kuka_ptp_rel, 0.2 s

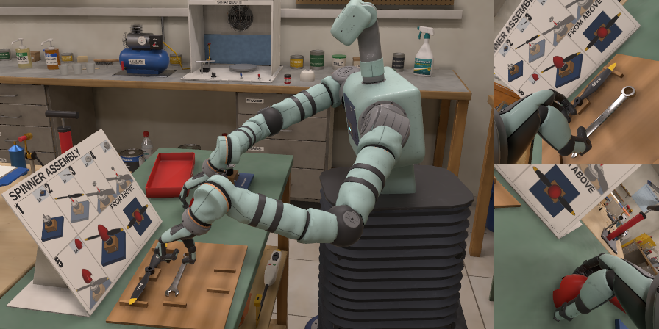R joints 86 -1 -62 57 61 -105 114, 578 125 14, 0 0 -100, 98 -18 0, 49, tips 12 0 106, 18 62 105, 4 63 105. L joints 35 54 8 79 83 -90 16, 585 480 47, 0 0 -100, -99 12 0, 14, tips 14 -21 90, 14 -59 91, 6 -36 62. Torso joints 199. Base. Camera 416 1499 683, 1 -93 -36, -100 -1 -1

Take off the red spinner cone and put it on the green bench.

R: PTP_REL {A1 -0.08, A2 -0.10, A3 -0.15, A4 -0.41, A5 -0.26, A6 0.54, A7 -0.28}
R: GRIP(34.4)
R: SET_thumb({thumb_x 0.8, thumb_y -1.2, thumb_z 0.0})
L: PTP_REL {A1 0.05, A2 -0.02, A3 -0.03, A4 -0.08, A5 -0.02, A6 0.01, A7 -0.03}
